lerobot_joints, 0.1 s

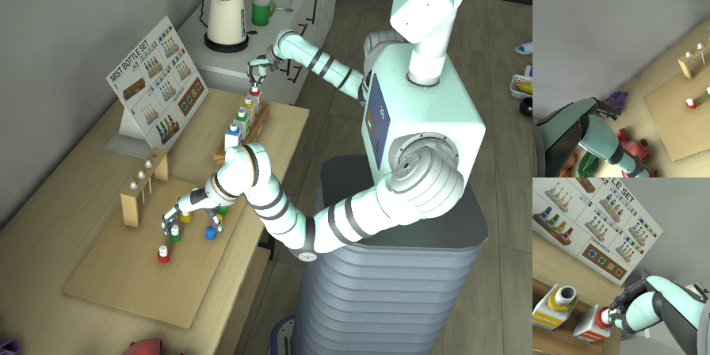R joints -12 35 36 108 57 -88 41, 316 -587 943, 4 0 -100, 81 -58 3, 3, tips 13 30 104, 20 45 106, 5 47 105. L joints 39 -10 17 125 60 -165 61, 454 214 1104, 0 0 -100, -100 0 0, 81, tips 13 10 103, 18 -89 104, 3 -89 105. Torso joints 345. Base. Camera 390 990 1926, -7 -75 -66, -100 2 7
{"right_j1.pos": -11.8, "right_j2.pos": 34.7, "right_j3.pos": 35.7, "right_j4.pos": 108.1, "right_j5.pos": 57.0, "right_j6.pos": -88.5, "right_j7.pos": 40.6, "right_grip.pos": 4, "right_thumb_x.pos": 12.8, "right_thumb_y.pos": 30.2, "right_thumb_z.pos": 104.0, "right_index_x.pos": 20.2, "right_index_y.pos": 45.1, "right_index_z.pos": 105.6, "right_middle_x.pos": 5.4, "right_middle_y.pos": 47.5, "right_middle_z.pos": 104.9, "left_j1.pos": 38.7, "left_j2.pos": -10.3, "left_j3.pos": 16.6, "left_j4.pos": 124.8, "left_j5.pos": 60.1, "left_j6.pos": -164.8, "left_j7.pos": 61.0, "left_grip.pos": 100, "left_thumb_x.pos": 12.8, "left_thumb_y.pos": 10.3, "left_thumb_z.pos": 103.3, "left_index_x.pos": 17.8, "left_index_y.pos": -89.0, "left_index_z.pos": 104.3, "left_middle_x.pos": 3.5, "left_middle_y.pos": -89.5, "left_middle_z.pos": 105.3, "t1.pos": 344.7, "forward.pos": 0.0, "left.pos": 0.0, "turn_left.pos": 0.0}

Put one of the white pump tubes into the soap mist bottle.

{"right_j1.pos": -11.7, "right_j2.pos": 34.9, "right_j3.pos": 35.7, "right_j4.pos": 108.1, "right_j5.pos": 57.1, "right_j6.pos": -88.7, "right_j7.pos": 40.8, "right_grip.pos": 4, "right_thumb_x.pos": 12.8, "right_thumb_y.pos": 29.2, "right_thumb_z.pos": 104.0, "right_index_x.pos": 20.2, "right_index_y.pos": 46.1, "right_index_z.pos": 105.6, "right_middle_x.pos": 5.4, "right_middle_y.pos": 48.5, "right_middle_z.pos": 104.9, "left_j1.pos": 38.7, "left_j2.pos": -10.3, "left_j3.pos": 16.6, "left_j4.pos": 124.8, "left_j5.pos": 60.1, "left_j6.pos": -164.8, "left_j7.pos": 61.0, "left_grip.pos": 100, "left_thumb_x.pos": 12.8, "left_thumb_y.pos": 10.3, "left_thumb_z.pos": 103.3, "left_index_x.pos": 17.8, "left_index_y.pos": -89.0, "left_index_z.pos": 104.3, "left_middle_x.pos": 3.5, "left_middle_y.pos": -89.5, "left_middle_z.pos": 105.3, "t1.pos": 344.7, "forward.pos": 0.0, "left.pos": 0.0, "turn_left.pos": 0.0}
